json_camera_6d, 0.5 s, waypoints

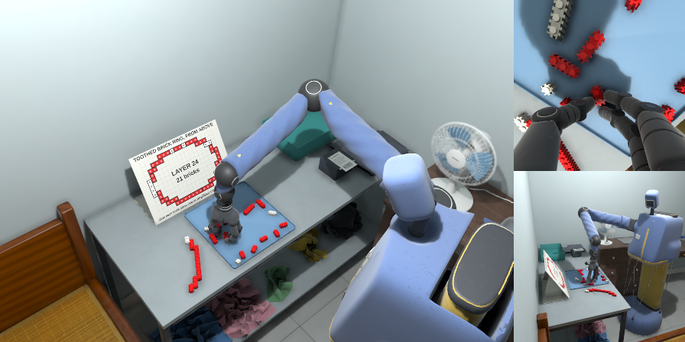R -126 261 1910, -3 72 69, 96 21 -17, 9, tips 0 -18 176, 15 16 178, -15 9 177. Base. Camera 2320, 3 -72 -69
{"arm": {"position": [-0.126, 0.261, 1.910], "rotation": [0.272, -0.660, 0.700, 0.962, 0.212, -0.174], "gripper": 0.009, "thumb": [0.000, -0.018, 0.176], "index": [0.015, 0.016, 0.178], "middle": [-0.015, 0.009, 0.177]}, "base": [0.000, 0.000, 0.000]}

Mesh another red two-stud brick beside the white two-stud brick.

{"arm": {"position": [-0.125, 0.256, 1.906], "rotation": [0.265, -0.663, 0.700, 0.964, 0.208, -0.168], "gripper": 0.005, "thumb": [0.000, -0.017, 0.176], "index": [0.015, 0.013, 0.177], "middle": [-0.015, 0.010, 0.177]}, "base": [0.000, 0.000, 0.000]}
